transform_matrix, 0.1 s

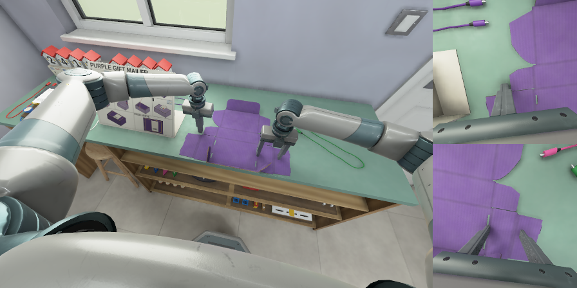R 556 -140 815, 0 0 -100, 2 -100 0, 83. L 638 201 817, -1 1 -100, -1 -100 -1, 0. Base. Head 11 54. Camera 125 15 1450, 57 12 -82, 20 -98 0
right matrix: 1.000 0.021 0.001 0.556 0.021 -1.000 0.001 -0.140 0.001 -0.001 -1.000 0.815; gripper: 0.083
left matrix: 1.000 -0.007 -0.006 0.638 -0.007 -1.000 0.007 0.201 -0.006 -0.007 -1.000 0.817; gripper: 0.000
base: 0.000 0.000 0.000
head: 0.200 0.950

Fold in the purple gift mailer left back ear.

right matrix: 1.000 0.029 0.000 0.556 0.029 -1.000 0.001 -0.140 0.000 -0.001 -1.000 0.806; gripper: 0.084
left matrix: 1.000 -0.007 0.002 0.638 -0.007 -1.000 0.016 0.186 0.002 -0.016 -1.000 0.811
